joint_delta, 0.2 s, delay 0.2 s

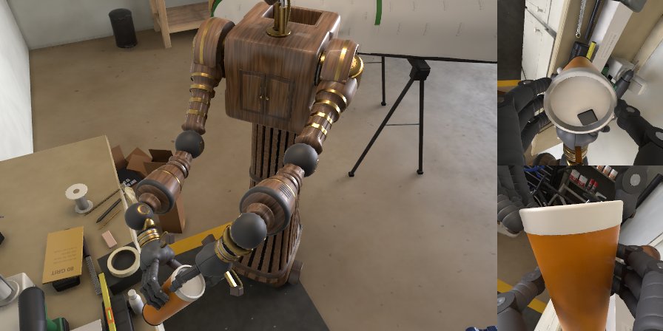R joints 47 -6 51 56 -55 -8, 797 1 276, 59 75 -30, 76 -38 53, 69, tips 0 -46 144, 23 42 146, 0 41 147, -23 40 146. L joints 68 -6 40 -152 87 -23, 775 43 334, 29 -53 -80, 76 -38 53, 78, tips 0 49 145, 23 -41 146, 0 -47 146, -23 -42 146. Torso joints 921. Camera 1135 326 1165, -66 -25 -70, -36 93 1

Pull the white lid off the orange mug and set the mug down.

R500500501497500504485t500550483i500470494m500470494r500471494 L500502504503505502485t500449484i500529494m500531495r500530494
